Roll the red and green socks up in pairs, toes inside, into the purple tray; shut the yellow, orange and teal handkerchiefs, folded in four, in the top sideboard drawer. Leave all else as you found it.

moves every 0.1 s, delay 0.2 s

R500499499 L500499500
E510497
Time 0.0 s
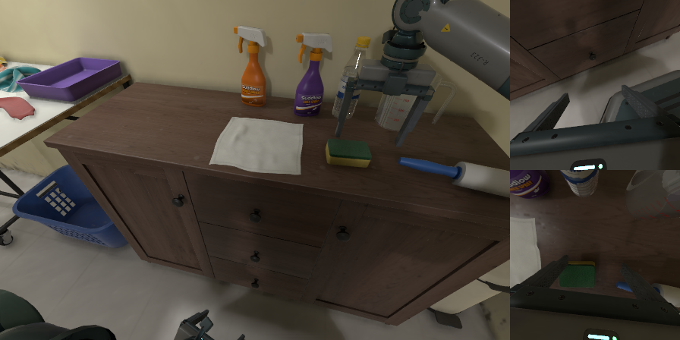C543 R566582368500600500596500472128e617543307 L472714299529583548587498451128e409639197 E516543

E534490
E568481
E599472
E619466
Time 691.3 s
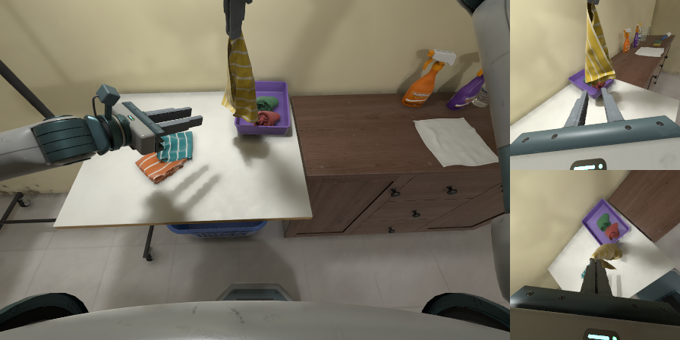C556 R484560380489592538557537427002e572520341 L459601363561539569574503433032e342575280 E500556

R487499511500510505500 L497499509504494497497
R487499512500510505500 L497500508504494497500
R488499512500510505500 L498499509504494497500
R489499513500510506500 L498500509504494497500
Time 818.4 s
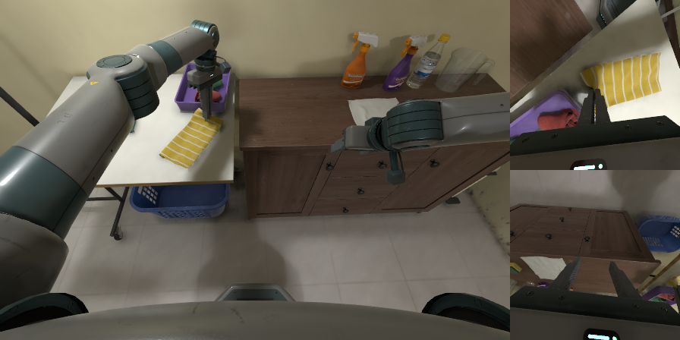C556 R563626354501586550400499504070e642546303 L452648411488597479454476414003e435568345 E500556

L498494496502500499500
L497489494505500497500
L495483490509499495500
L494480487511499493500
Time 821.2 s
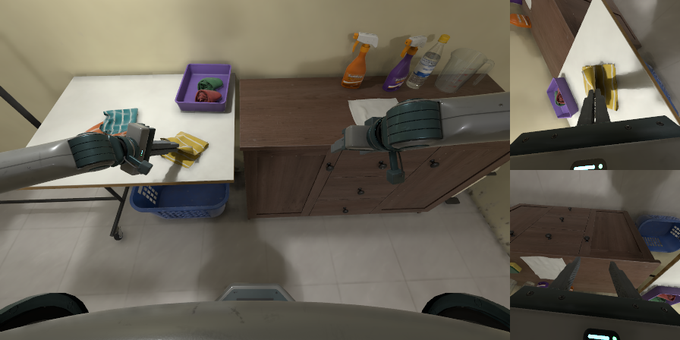C556 R563626354501586550400499504070e643546303 L432643371533569564468572438003e342577281 E500556

hold
hold
hold
L501499501
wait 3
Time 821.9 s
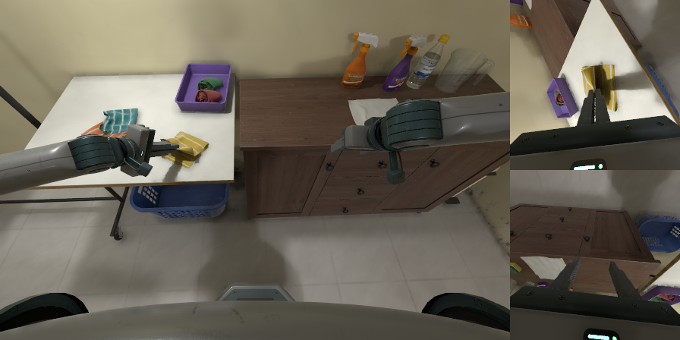C556 R563626354501586550400499504070e643546303 L433643371533569564468572438003e342577281 E500556

hold
L500501498501500500500
L500503497502500499500
L499506496503500498500
L498508495504499498500
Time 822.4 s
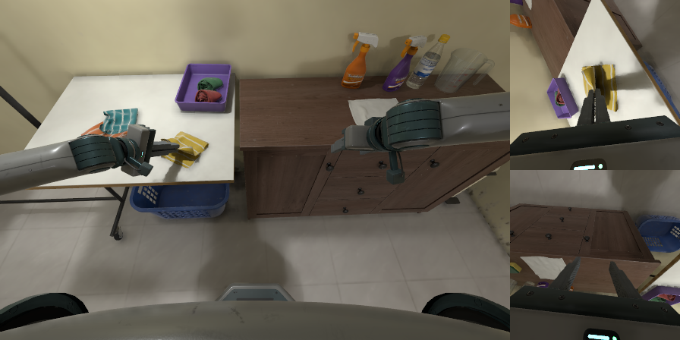C556 R563626354501586550400499504070e643546303 L433644371533569565468573439003e342578280 E500556

L498509495505499498500
L498510495506500498500
L499508496505500498500
L499506496504500498500
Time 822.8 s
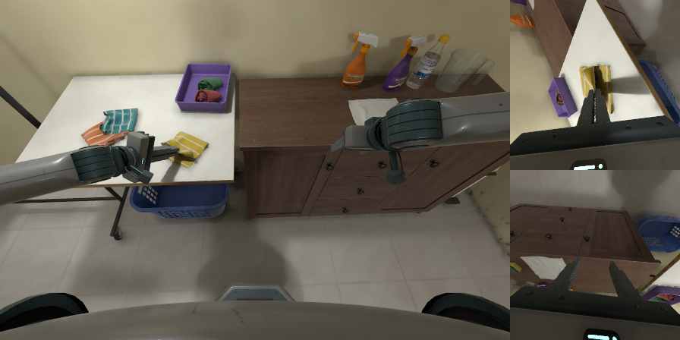C556 R563626354501586550400499504070e643546303 L432647370535564568471577443003e341581277 E500556

hold
hold
L500500499
hold
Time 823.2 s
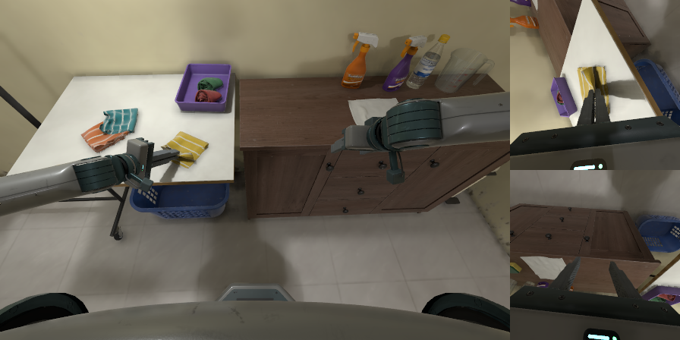C556 R563626354501586550400499504070e643546303 L432649369536561570472579445003e341582275 E500556

hold
L500497498500500500506
L500495498500500500518
L499494497
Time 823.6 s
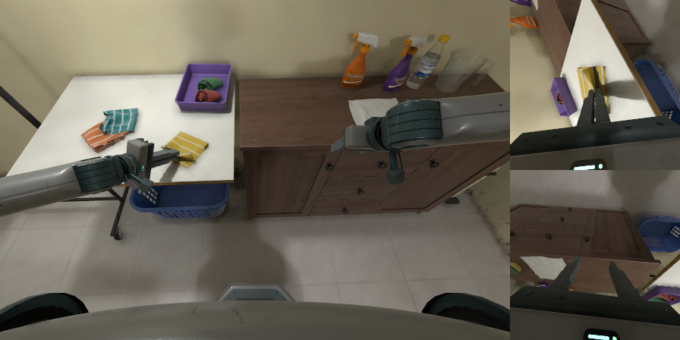C556 R563626354501586550400499504070e643546303 L432649369536561570472579445003e341582274 E500556

L499493496500500500504
L498492494
L497490492
L495487488
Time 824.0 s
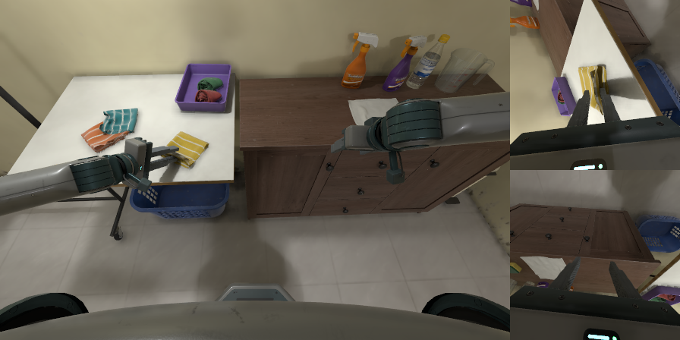C556 R563626354501586550400499504070e643546303 L431647368536561570472579445025e340581274 E500556

L493483485500500500509
L492477483
L492474483
L494480488
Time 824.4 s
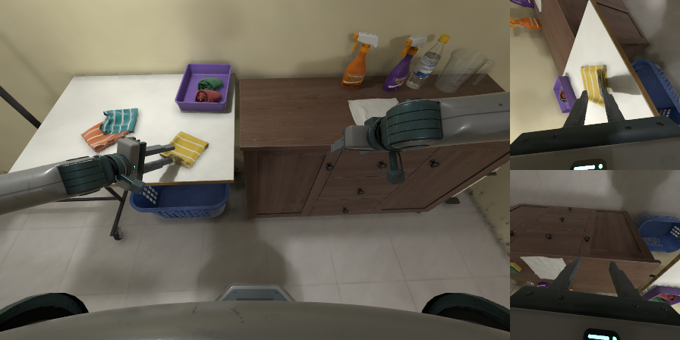C556 R563626354501586550400499504070e643546303 L429641363536562570472579445034e338576269 E500556

L497489493
hold
hold
L501499499
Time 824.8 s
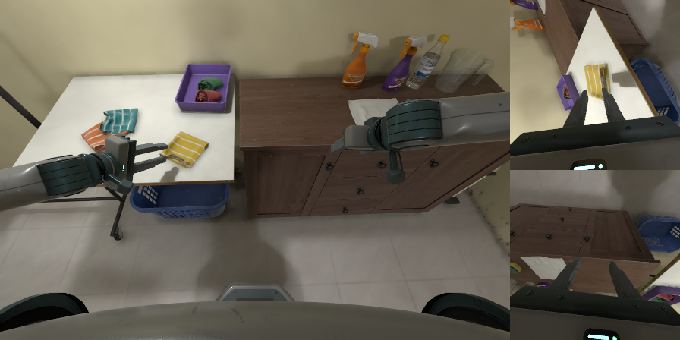C556 R563626354501586550400499504070e643546304 L427636360536562570472579445034e336572267 E500556

B500499500
B500493500
B500481500
B500467500
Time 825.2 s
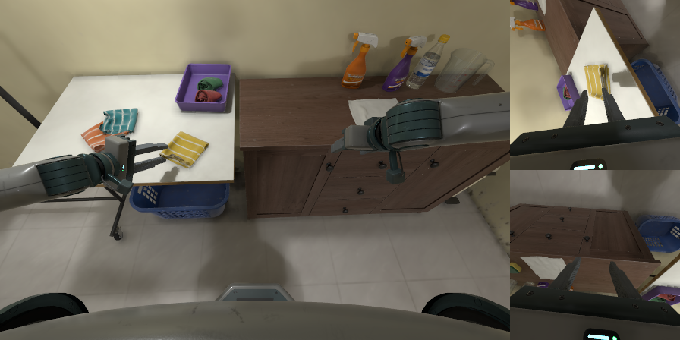C556 R563626354501586550400499505070e644546303 L428637360536561570472579445034e337572267 E500556

B499455500
B499446500
B499441500
B499440499
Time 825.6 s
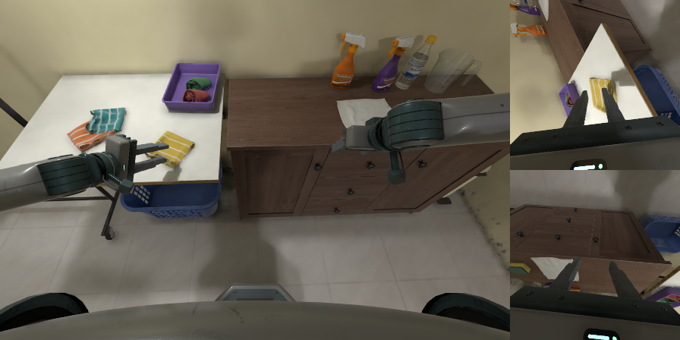C556 R564626354501586550400499505070e644546303 L428636360536562570472579445034e336573267 E500556

B500442499
B500447500
B500456500
B499467500
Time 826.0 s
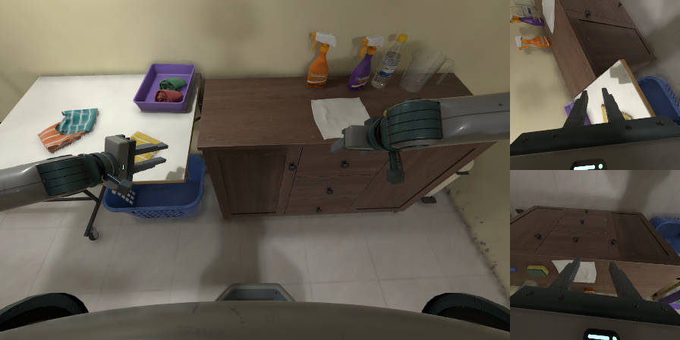C556 R563626354501586550400499504070e642546303 L427636360536562570472579445034e335572267 E500556

B500480500
hold
hold
hold
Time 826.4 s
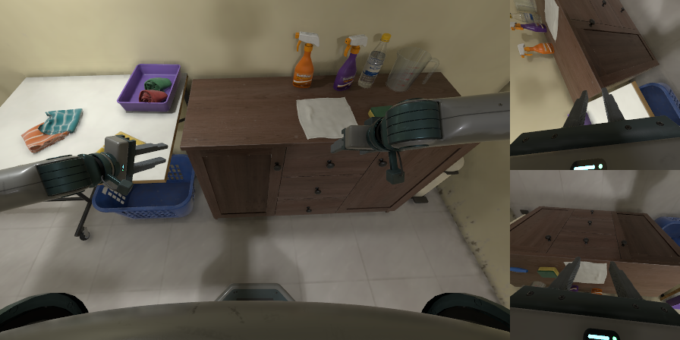C556 R562626354501586550400498504070e641546304 L427636360535562570472579445034e335572266 E500556

hold
hold
hold
hold
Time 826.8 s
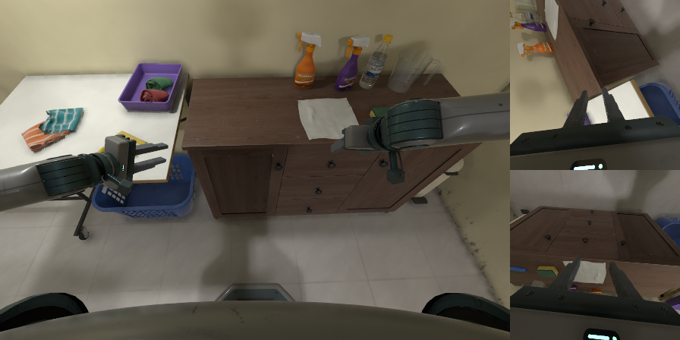C556 R563626354501586550400499504070e643546303 L428636360536562570472579445034e336573267 E500556

hold
R500503501501500500500 L497498501498497499504
R502508502 L494496504496494499500
R504515504502499500500 L491493507493489498500
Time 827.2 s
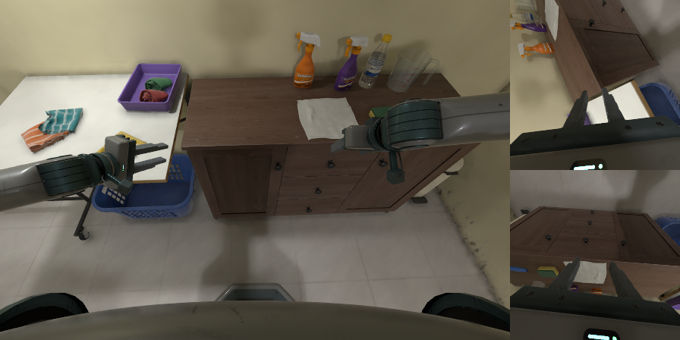C556 R563626354501586551400499504070e643546303 L427636360535562570473579444039e336572267 E500556

R505520506503499500500 L487492510491486497503
R505524508504499500500 L485492511489483497500
R505524508504499500500 L484493512489483497503
R505524508505499500500 L485493512489482496500
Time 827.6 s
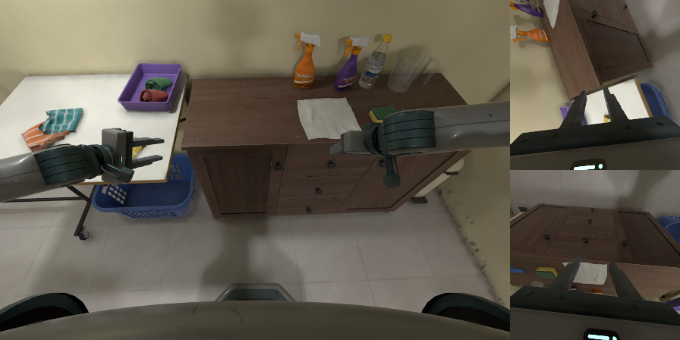C556 R565634357501584554400499503070e643551303 L422634364525569568487572432044e337572270 E500556

R506523508505499500500 L485493513489482496503
R506524508504499500500 L484495512488482496500
R505523509504499500500 L484496512488483497503
R505524509504499500500 L484496513489483497500
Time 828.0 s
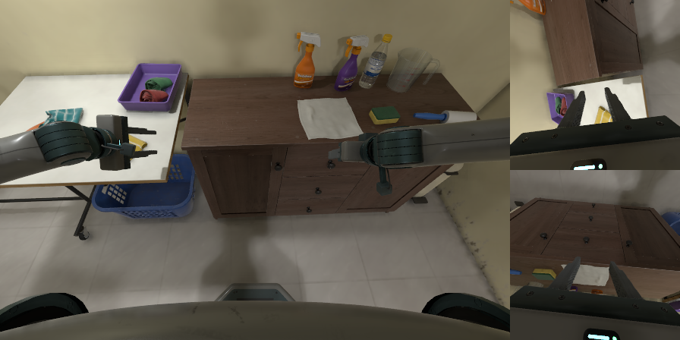C556 R566641360500582557400499502070e643557302 L418632368516576563504563423047e339572276 E500556

R505523508504499500500 L485497513489483497503
R506523508504499500500 L484498513489482497500
R506523509504499500503 L484498513488482497503
R506523509504499500500 L484499513488482496500
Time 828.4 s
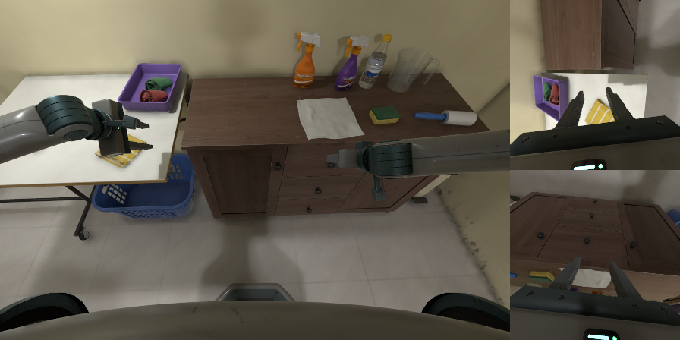C556 R568650363500579561400499501070e643562301 L412632373507584554523552417053e341572283 E500556

R506523509504499500496e497513501 L484500514489483496500
R506523509504499500500e496514501 L483501516489483497500
R506523509504499500495e496514501 L482501518489483497504
R507523509504499500500e496515500 L481502520489483497500
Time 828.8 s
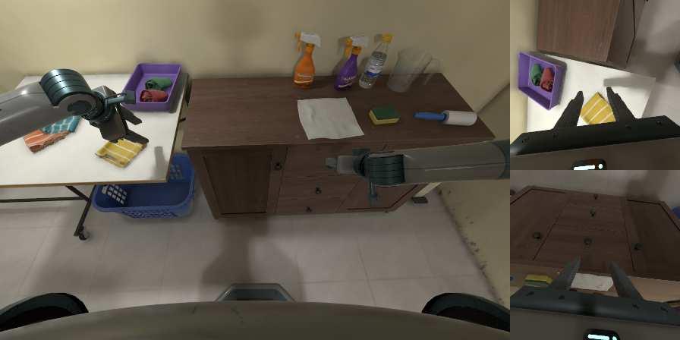C556 R570658367499577564400499500068e642567301 L406632378501590543543538418056e345572290 E500556

R507523509504499500500 L480503520489482497500
R507522509504499500500 L481503521489482497500
R506522509504499500500 L481504521489483497505
R507523509504499500503 L482504520489483496500
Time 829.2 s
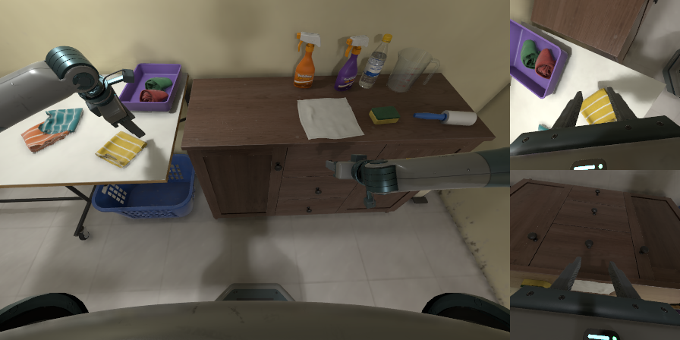C556 R572667370499574568400499499067e642572301 L399633386497596529561525425060e350573298 E500556

R507523509504499500497 L483505519489483496500
R507522509504499500500 L485506516489482497500
R507522509504499500500 L487507514489482497504e522498526
R507522509504499500500 L491508509489483497500
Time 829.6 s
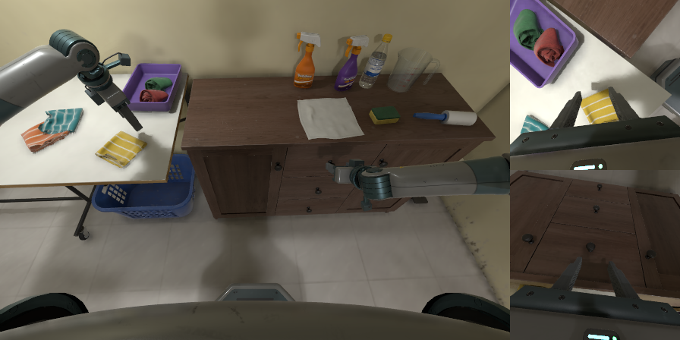C556 R575676374498570571400499498064e640578300 L393636394498599513578510438069e357573306 E500556

R508522509504500500500 L493511505490484497500
R507522509504500500500 L497520502493488498500
R507521510504499500503 L498531500496492499500
R506518508504499499500 L499534499498496500500
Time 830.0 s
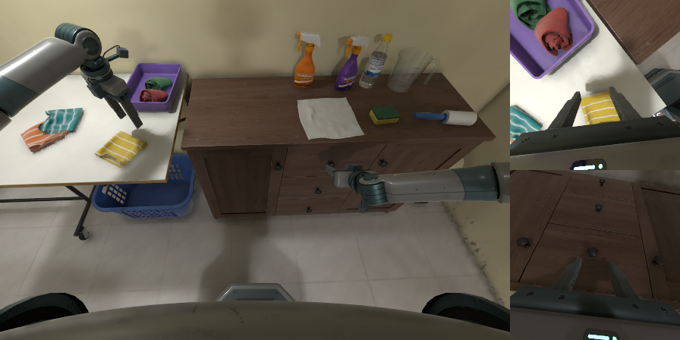C556 R577683377498567574400500497064e638584299 L390640396500600502588501452069e363573313 E500556

R505514506503499499496 L500529499
R503508503 L500518499
hold
hold
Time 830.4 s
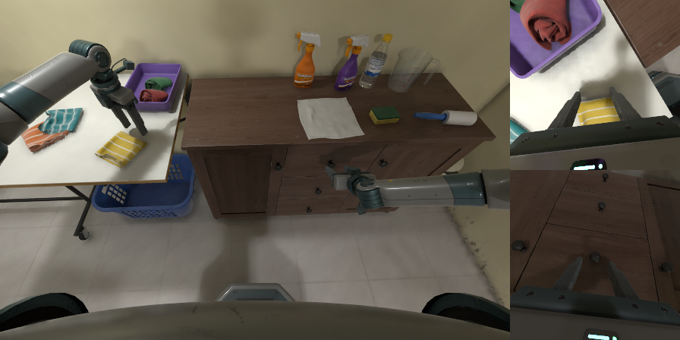C556 R579689380497564577400501496063e637588299 L390651396500600500589500455069e366578314 E500556

hold
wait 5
R499499500
Re497498505
hold
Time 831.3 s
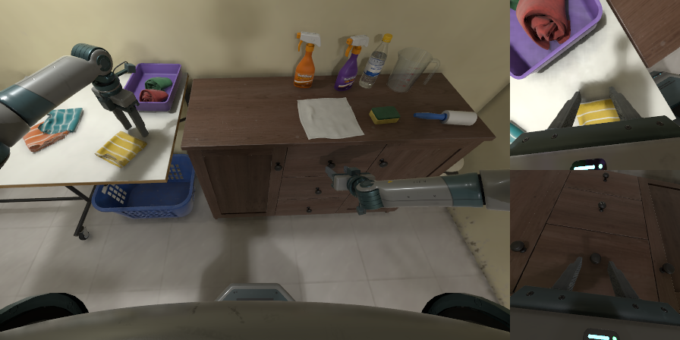C556 R579689380497564577400501496063e637588299 L390651396500600500589500455069e366578314 E500556

hold
hold
R500501501500500501503 L501502499
R500502503500500501497 L501504499
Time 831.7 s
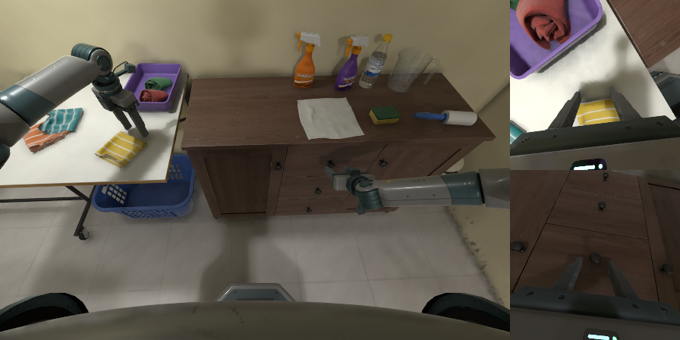C556 R579689380497564577400501496063e636588300 L390651396500600500589500455069e366578314 E500556

R500504505 L500506499
R500504506 L500505498
R501505506 L499503496
R500505506 L497500494
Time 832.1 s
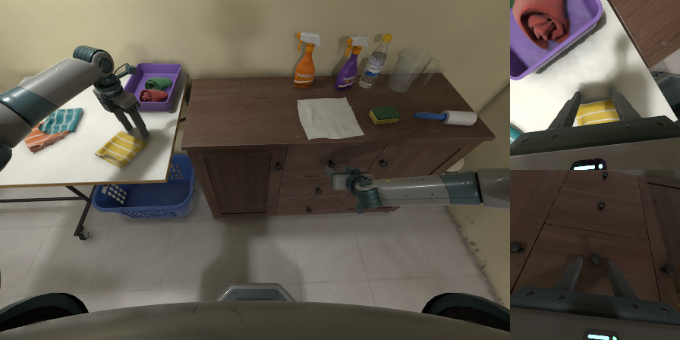C556 R579691382497564577400500496060e635589301 L390653396500600500589500455069e366579314 E500556

R500505506 L496499491
R500504506500501500497 L495498490
R500504506 L494499488
R500504506 L494499487
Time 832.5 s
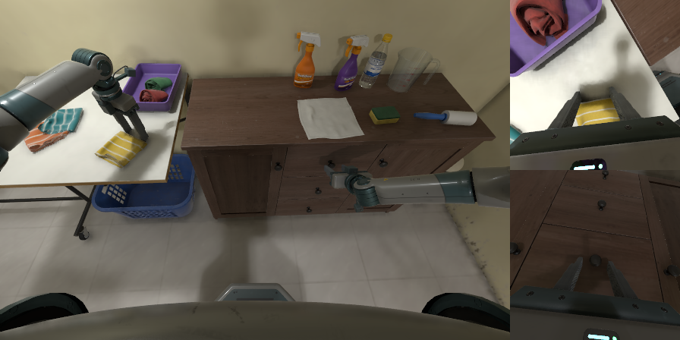C556 R579693384497564577400500496057e634590302 L389653393500600500589500455069e364580312 E500556

R500505506 L494499486
R500505506 L494499485
R500505506 L493499485
R500505506500500500497 L493499485
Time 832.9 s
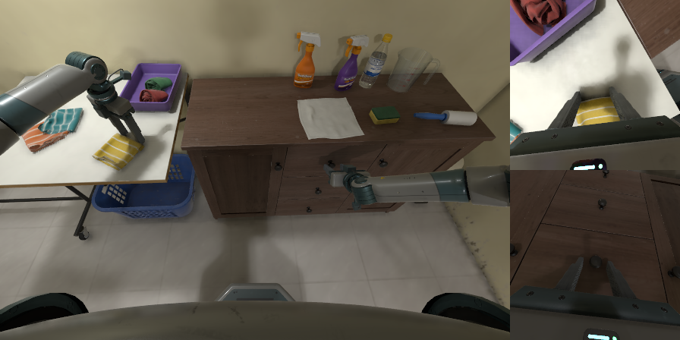C556 R579695387497564576400500497057e632591303 L387653389500600500589500455069e360580308 E500556

R500505506500500500507 L493499485
R500505506 L493499485
R500504505 L493499485
R500504505 L494499485
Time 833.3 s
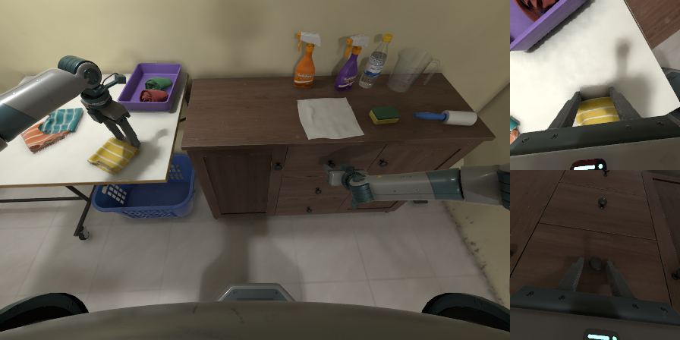C556 R579697389497564576400500497054e630593304 L384653384500600500589500455069e356579303 E500556

R500504506 L494499486
R500504506500500500503 L495499488
R500503504
R500501501500500500495 L498499496
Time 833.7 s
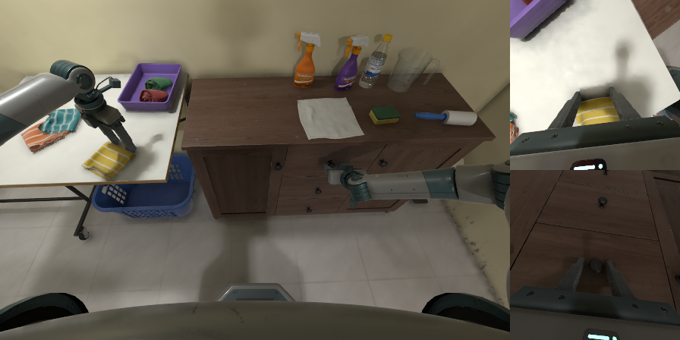C556 R579699392497564576400500497057e629594305 L382653380500600500589500455069e353579299 E500556

R500500500
hold
hold
hold
hold
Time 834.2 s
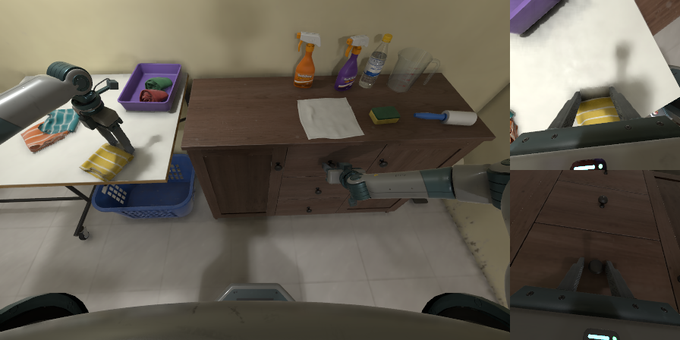C556 R579699392497565576400500497052e628594306 L381654379500600500589500455069e353579299 E500556

R500499499500500500488 L499498496
R500499499500500500478 L498498494
L497498491
R501499499501500500490 L496499490
R501499499501500500490 L495499488
R501499499500500500490 L495499488
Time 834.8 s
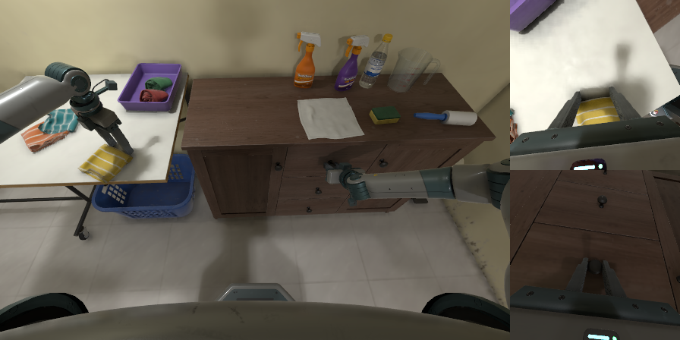C556 R578699392497565576400500496034e628594306 L381653377500600500589500455069e351578297 E500556

L495499488
L495499489e495495494
L495499490
L497498491
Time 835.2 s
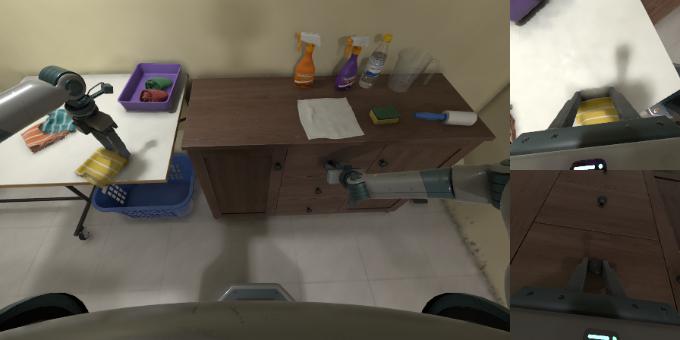C556 R578699392497564576400500496034e628594306 L379653373500600500589500455069e349577293 E500556

L498498493
hold
hold
hold
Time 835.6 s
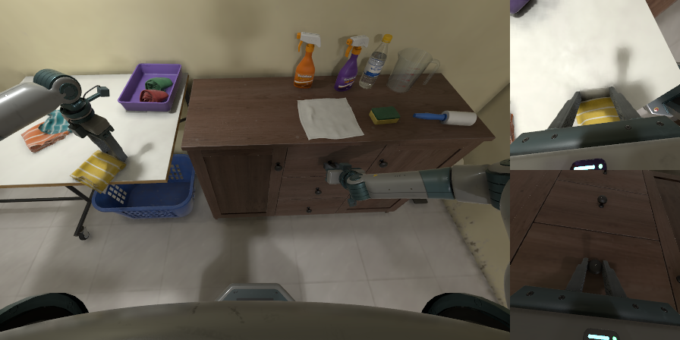C556 R578700392497564576400499496034e628595306 L377654371500600500589500455069e347576291 E500556

hold
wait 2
L502499499
hold
hold
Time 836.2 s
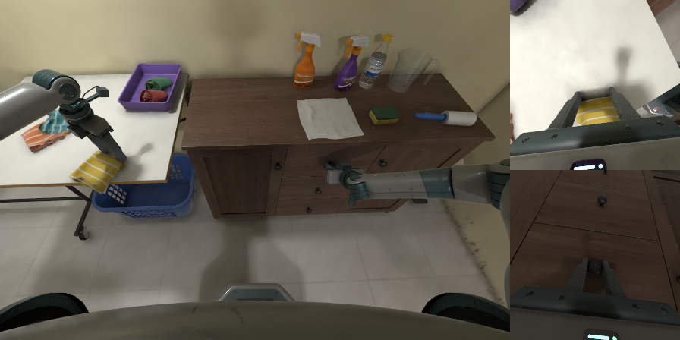C556 R578700392497565576400499496034e628594306 L377654371500600500589500455069e347576291 E500556

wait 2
R501499497
R501499494
R502499492
R502499490 L500498499
R502499488
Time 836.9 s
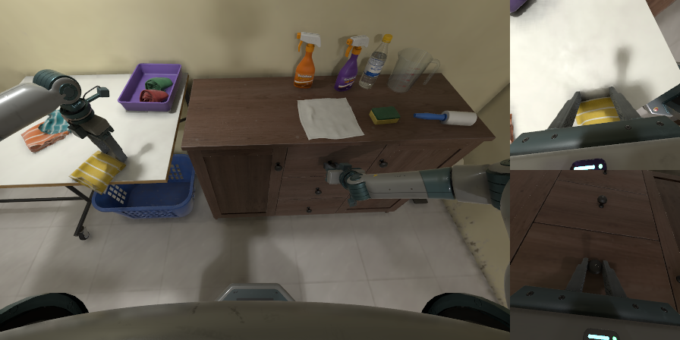C556 R578699391497564576400499496034e628594305 L378654370500600500589500455069e347576291 E500556

R501499487
R501499486
R501499486
R502499487
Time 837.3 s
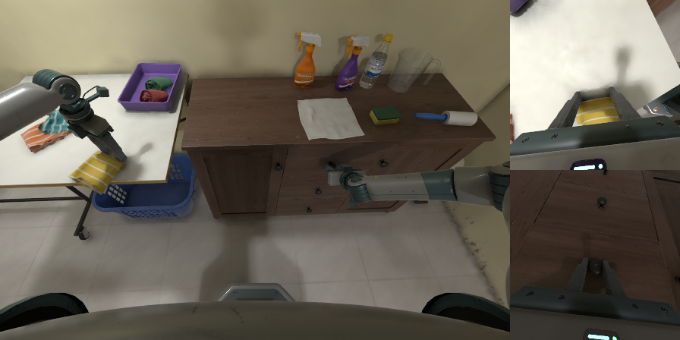C556 R578699390497564577400499496034e629595303 L378654370500600500589500455069e347576291 E500556

R502499488
hold
hold
hold
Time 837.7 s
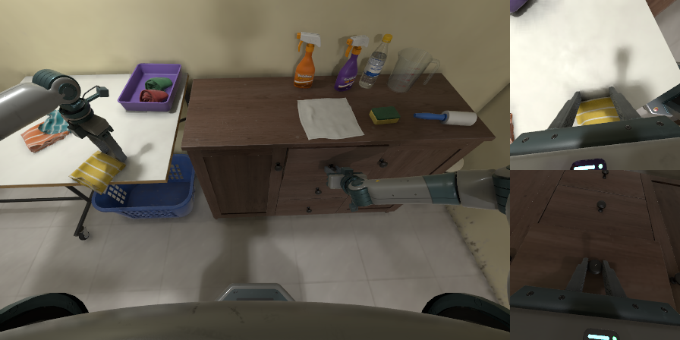C556 R579700386497564577400499496034e631595302 L378654371500600500589500455069e347576291 E500556

hold
R501499495
R501499492
R501499487
R501499481
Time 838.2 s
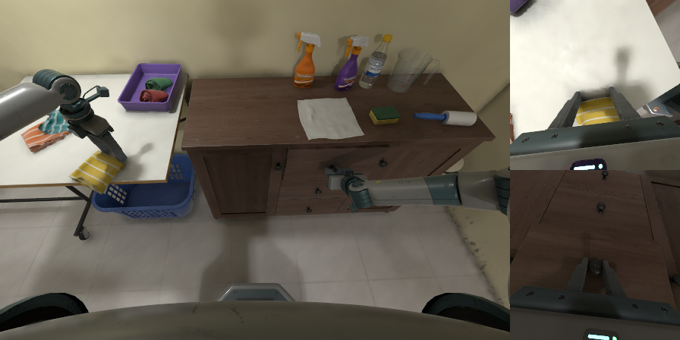C556 R579700386497564576400499496034e631595302 L378654371500600500589500455069e347576291 E500556

R501499476
R501499473
R501499471
R501499468
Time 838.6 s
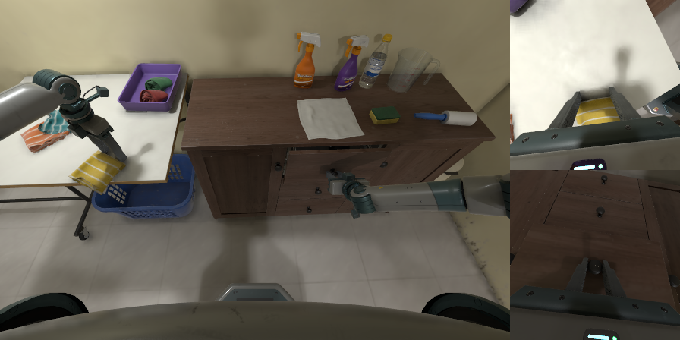C556 R579699379497564577400500496034e633595299 L378654371500600500589500455069e347576291 E500556

R500499467
R500499466
R499499466
R499499466
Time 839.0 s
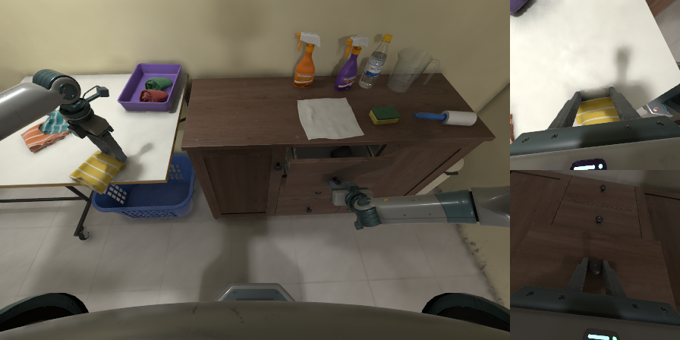C556 R579699368497564577400500496034e637596293 L377654371500600500589500455069e347576291 E500556

R499499466500500500500
R498499465
R498499466
R498499467
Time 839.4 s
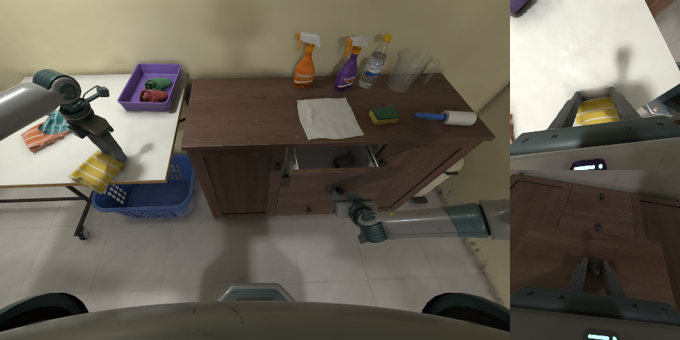C556 R579699357497564577400500497034e640597288 L377654371500600500589500455069e347576291 E500556

R497499469
R497499471
R497499474
R497499477499499500500
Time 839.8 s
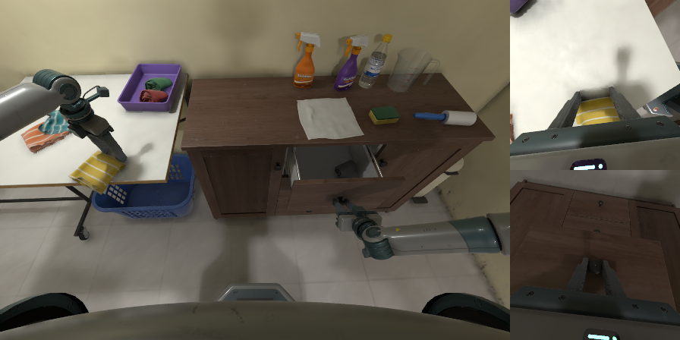C556 R580699347497564577400500497034e642598283 L377654371500600500589500455069e347576291 E500556

R497499481499498500500
R496499484
R496499488
hold
